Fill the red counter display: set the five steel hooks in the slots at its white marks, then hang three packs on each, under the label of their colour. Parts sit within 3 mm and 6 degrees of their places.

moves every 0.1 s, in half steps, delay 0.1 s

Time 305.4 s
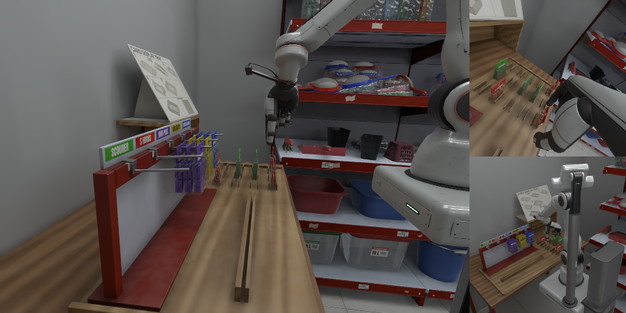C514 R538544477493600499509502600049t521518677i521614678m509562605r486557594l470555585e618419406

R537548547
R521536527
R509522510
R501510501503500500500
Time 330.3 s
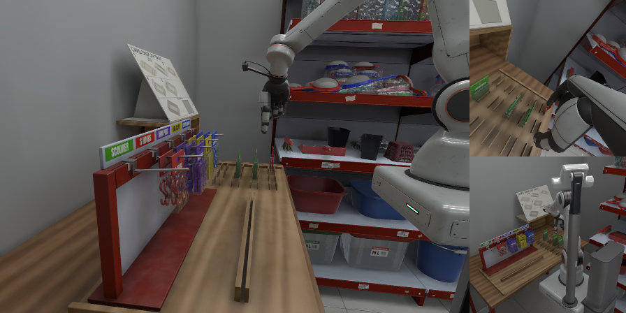C514 R535536506493600499510502599049t521518677i522615678m509562606r486557594l470555584e610422418

R548536599503500500500
R546540593
R538544579
R528542561
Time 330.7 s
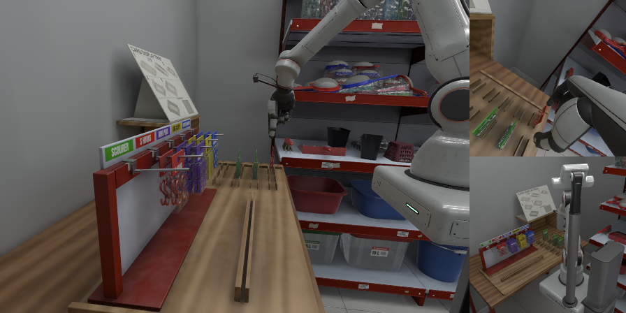C514 R545545528493600498510502600049t521518677i522615678m509562606r486557594l470555584e607427430

R518534535
R508522515
hold
R500500500
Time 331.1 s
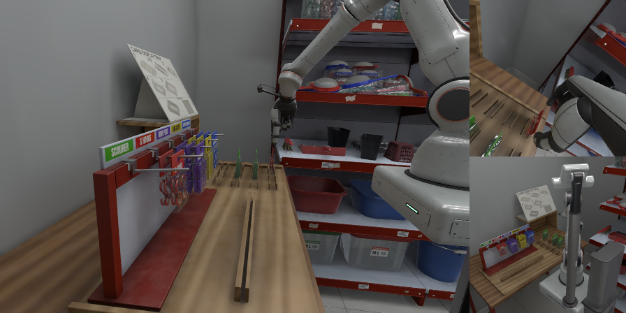C514 R548552535493600499510501600049t521518677i522615678m509562606r486557594l470555584e606429434

hold
hold
hold
hold
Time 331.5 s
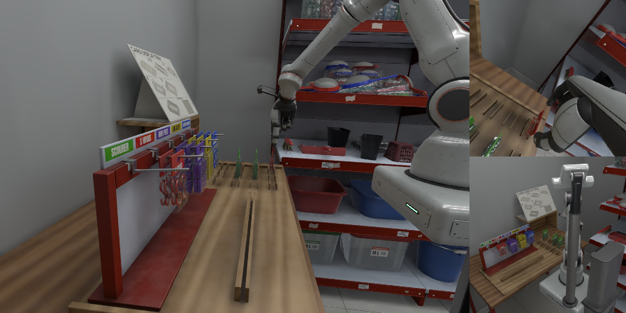C514 R548552535493600500510501600049t521518677i522615678m509562606r486557594l470555584e605429434

R499500496
hold
hold
hold
